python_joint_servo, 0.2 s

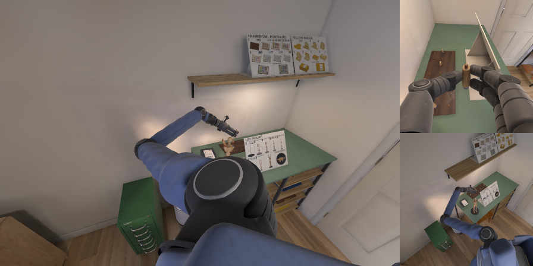R joints 65 26 91 94 54 10 33, 101 -1064 278, -73 -41 -54, -50 87 2, 11, tips 0 -18 176, 15 14 178, -15 17 178. Torso joints 919. Base. Head -72 32. Camera 84 -96 857, 26 -80 -54, -95 -31 0
arm.servo_j([1.127, 0.456, 1.584, 1.635, 0.941, 0.166, 0.573])
arm.gripper.move(0.011)
arm.move_thumb(0.000, -0.018, 0.176)
arm.move_index(0.015, 0.014, 0.178)
arm.move_middle(-0.015, 0.017, 0.178)
torso.move(0.919)
base.move(0.000, 0.000, 0.000)
head.move(-1.253, 0.558)

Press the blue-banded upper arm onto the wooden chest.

arm.servo_j([1.122, 0.403, 1.523, 1.770, 0.966, 0.145, 0.524])
arm.gripper.move(0.000)
arm.move_thumb(0.000, -0.001, 0.170)
arm.move_index(0.015, 0.002, 0.173)
arm.move_middle(-0.015, 0.002, 0.172)
